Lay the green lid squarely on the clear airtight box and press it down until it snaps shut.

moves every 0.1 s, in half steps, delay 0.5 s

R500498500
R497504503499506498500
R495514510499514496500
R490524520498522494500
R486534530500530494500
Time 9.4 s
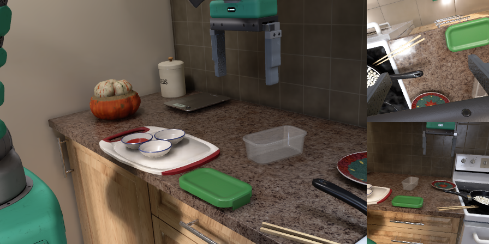C518 R525540427501600501440500580110e468452426

R485538532499536490500
R485540532499538490500
R486538534499538490500
R486536534501538489500
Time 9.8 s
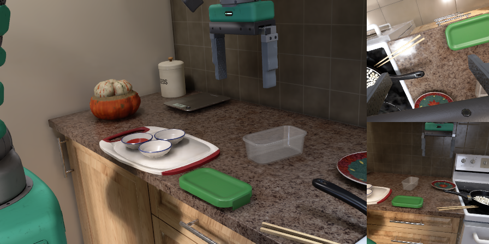C518 R524543429503600500447502585110e467452428

R481538533499536490500
R485536532499536490500
R484538535499538492500
R486538534499538490500
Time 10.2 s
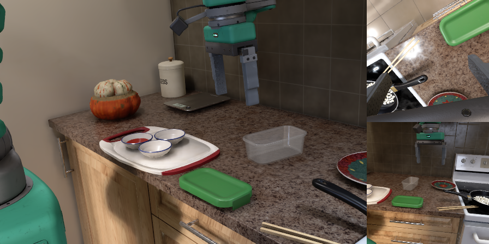C518 R521553437510599497476506597110e464454437

R484538535499536490500
R483538533499536490500
R482538531499536492500
R485538532499536490500
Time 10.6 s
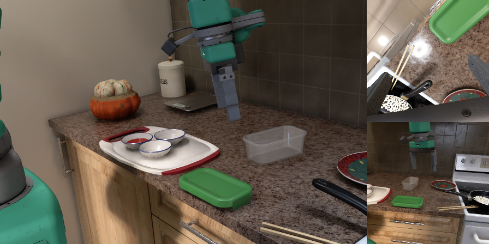C518 R518560443514599493500507600110e460458449

R485540532499536490500
R482540531499538490500
R484540530499538490500
R486540530499536490500
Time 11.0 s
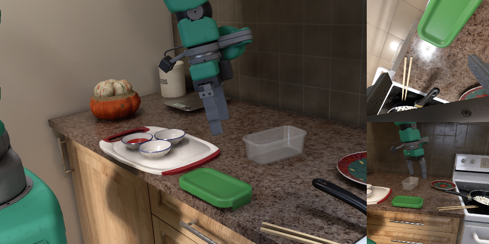C518 R515569451518598488527507596110e458464462

R488540529499536490500
R489542526499536492500
R489542525499534492500
R491538519499530492500
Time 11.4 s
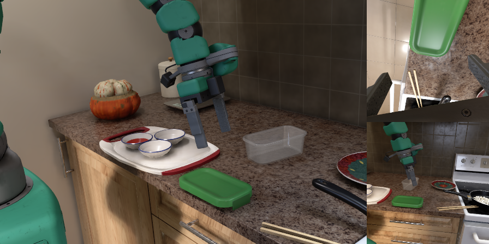C518 R512578457521596482552505585110e455473476

R494532514498520494500
R497530509499510498500
R498522507
R499510503
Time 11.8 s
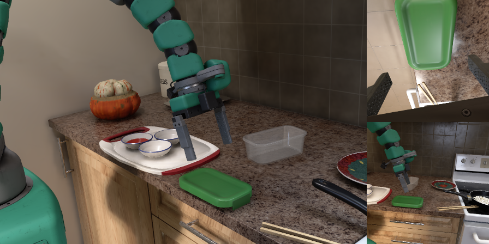C518 R509588463521595475573502568110e452483488

hold
hold
hold
hold
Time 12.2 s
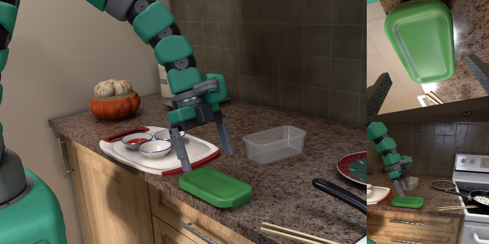C518 R509595466521594473579500561110e452490493

hold
R497496499
hold
hold
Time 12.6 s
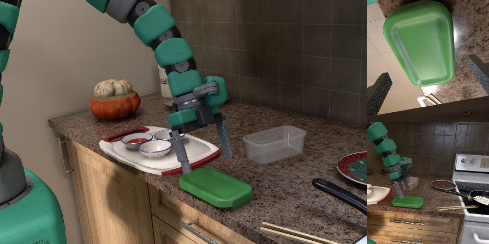C518 R508595466521594473579500561110e453490493

hold
R503516495
R505534490
R508542487500498500500
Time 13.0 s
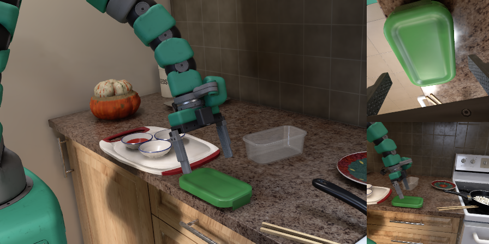C518 R508595466521594473579500561110e452490492

R509536489502498499500
R507530489
R506526492
R505518494
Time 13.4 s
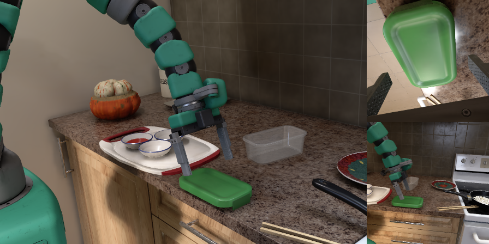C518 R509600464520594472579501561110e455492492

R503512495
hold
hold
hold
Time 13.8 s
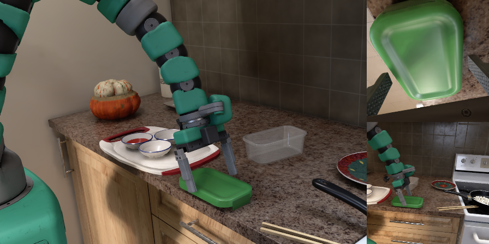C518 R510606463520594473579500561110e461496491

R500498500500500500460
R500498500500500500460
R500498500500500500460
R499496498500500500460
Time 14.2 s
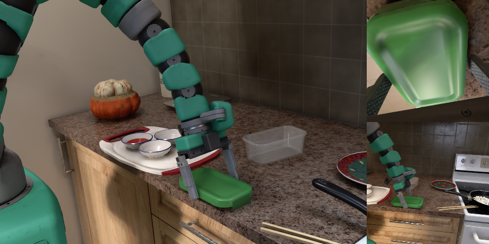C518 R511608462521594473579500561110e462497491

R499496498500500500490
R500496500500500500490
R498498501500500500490
hold
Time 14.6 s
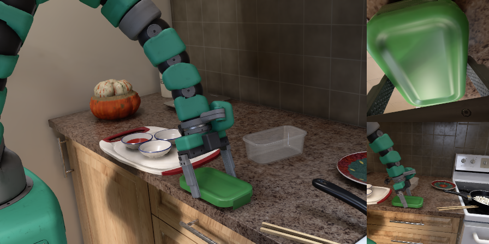C518 R511608462521594473579500561097e462498491

hold
hold
hold
hold
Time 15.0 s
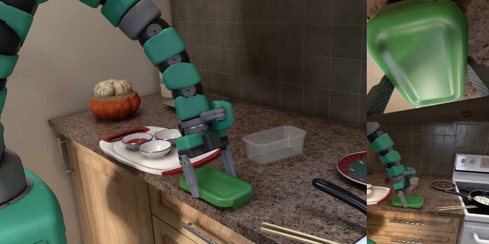C518 R511608462521594473579500561097e462498491

R503474501
R506450506500496500500
R512440513499484498500
R519446519499470498500
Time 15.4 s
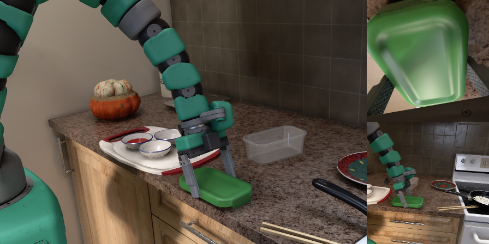C518 R511608462521594473579500561097e462498491

R525450526499464498500
R530452528499462498500
R536458533499462498500
R537464537500462500500
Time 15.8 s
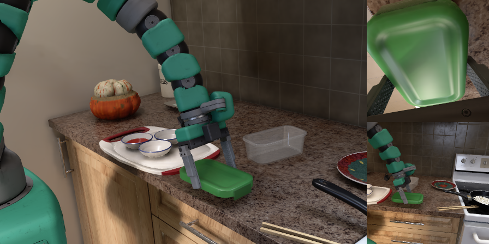C518 R513599464523594475574500567097e459492490

R538472540499462498500
R540476542499462498500
R541480544501462497500
R544482545501462497500
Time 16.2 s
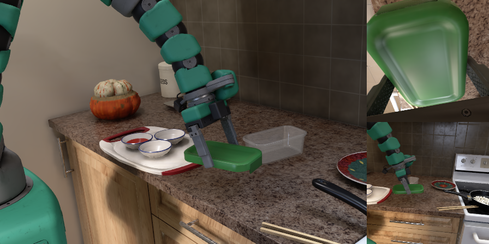C518 R519590470530593481555499583097e458484487

R542488546501462497500
R544490547501462497500
R544492547501462497500
R544496547501460497500
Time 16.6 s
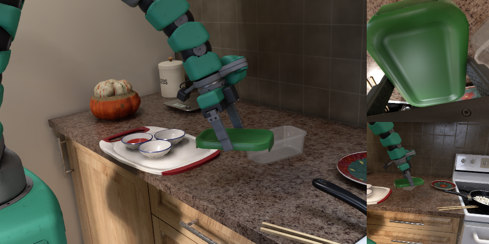C518 R528585480535593490527500596097e461481485

R542502546501460497500
R542504547503462497500
R543504549503462497500
R540508546501462497500
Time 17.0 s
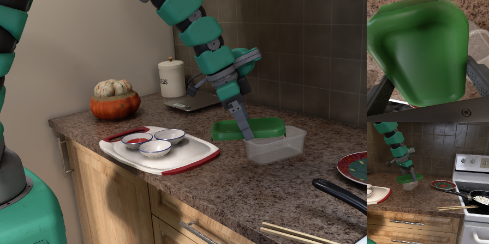C518 R537583488537593498504501600097e469480482

R534512540501466497500
R528510535503472497500
R524514528504482499500
R520518523
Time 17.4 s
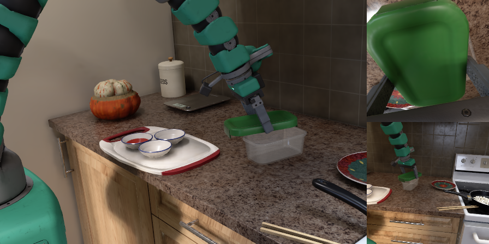C518 R546584498538592508476501597097e478482479

R511512513
hold
hold
R500496500
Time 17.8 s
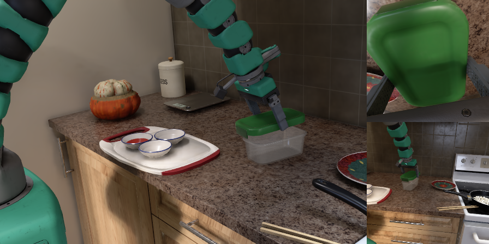C518 R552587505536592516457501590097e486486477

hold
hold
R499500498
R501504497
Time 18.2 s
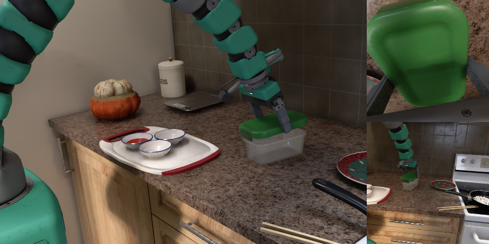C518 R554589507536592517457501590097e488488478

R503506495499500498500
R501508496
R499508498
R500508500
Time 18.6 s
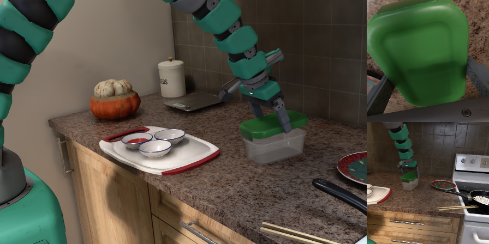C518 R554589507536592517457501590097e488488478

R503504501501500502500
R507502502503500503500
R508502504504500505500
R503504503507500508500
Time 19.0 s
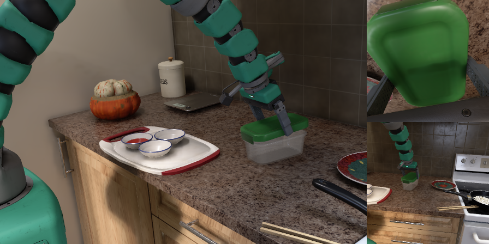C518 R554592506537592516457501590097e489490478

R499506504508500512500
R496508501510498512500
R495504504509498508500
R494500506
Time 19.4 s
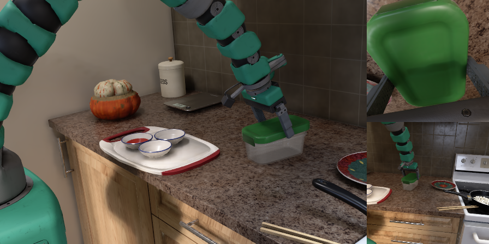C518 R556593507535592518457499590097e491491478

R495498510500500500500
R496502508493500498500
R498504501486500496500
R499506498486500494500
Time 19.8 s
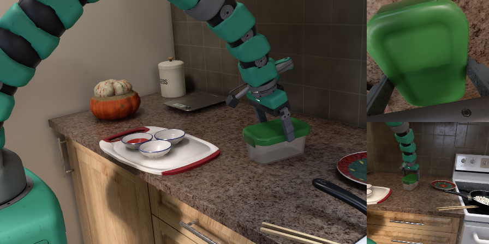C518 R555595508528593523457490590097e496493473

R501506497487500493500
R499506498
R500506500497500497500
R499508498
